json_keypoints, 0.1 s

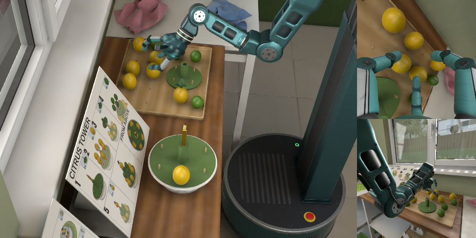R 579 -63 99, 65 -27 -71, -1 -94 35, 63, tips 0 -40 153, 34 20 152, -35 20 153. Base. Camera 504 1354 1320, -1 -68 -74, -100 -2 4
{"arm": {"points": [500.5, -30.8, 184.2, 579.0, -24.2, 84.5, 578.5, -102.3, 113.9], "thumb": [0.0, -40.5, 152.6], "index": [34.2, 19.8, 152.3], "middle": [-34.7, 20.0, 152.9]}, "base": [0.0, 0.0, 0.000]}

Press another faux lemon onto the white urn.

{"arm": {"points": [500.4, -29.8, 166.2, 578.8, -23.1, 66.3, 578.4, -101.5, 95.9], "thumb": [0.0, -40.5, 152.9], "index": [34.8, 20.0, 151.9]}, "base": [0.1, 0.0, 0.000]}
